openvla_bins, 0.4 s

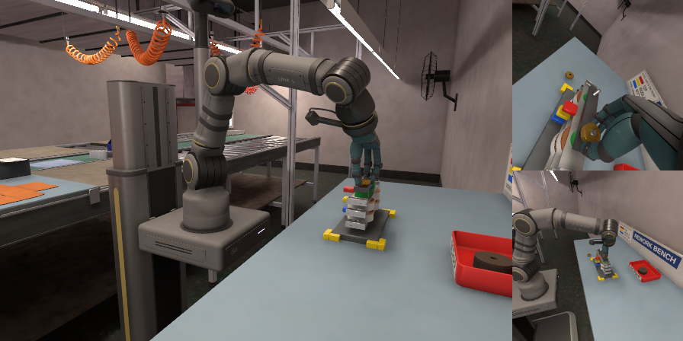R 223 17 658, 0 98 19, 74 -12 66, 24, tips 13 19 104, 18 57 106, 3 55 105. Base. Camera 258, 0 -98 -19

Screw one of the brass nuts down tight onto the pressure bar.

128 128 128 128 131 129 20 130 142 123 127 120 124 129 125 126 128 128 128
